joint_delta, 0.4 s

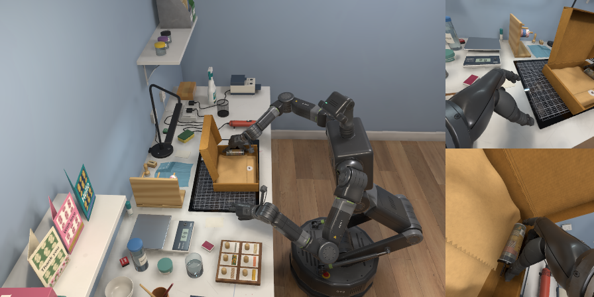R joints 98 45 -96 100 43 -78 51, 605 -269 40, 2 -42 -91, 100 6 0, 85, tips 14 -19 120, 21 120 118, 6 44 74, -10 40 67, -21 39 60. L joints 37 42 -2 107 73 -76 37, 539 241 112, 0 -71 -71, -100 0 0, 96, tips 15 9 124, 23 -102 125, 6 -105 125, -10 -40 66, -21 -39 60. Torso joints 168. Base. Camera 494 1442 1436, 8 -78 -63, -100 -7 -5

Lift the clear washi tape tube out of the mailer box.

R500500500499500501499477t500517506i495480508m500500498r500500497l501500499 L488497501498498509491468t500484501i501516500m500520500r500500500l500500500 B500500500
